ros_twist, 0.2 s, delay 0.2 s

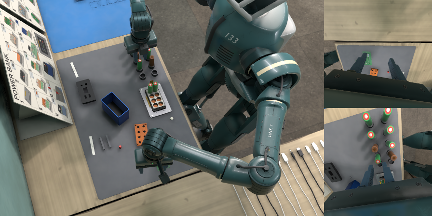R 344 -147 97, 0 0 -100, -100 0 0, 26. L 457 296 137, 0 1 -100, 98 -22 0, 62. Base. Camera 662 723 1432, -21 -42 -88, -93 35 6

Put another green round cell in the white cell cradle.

right_twist: {linear: {x: 0.000, y: 0.000, z: -0.048}, angular: {x: 0.00, y: 0.00, z: 0.00}}
right_gripper: {position: 0.026}
left_twist: {linear: {x: 0.000, y: 0.000, z: 0.000}, angular: {x: 0.00, y: 0.00, z: 0.00}}
left_gripper: {position: 0.062}
cmd_vel: {linear: {x: 0.000, y: 0.000}, angular: {z: 0.00}}
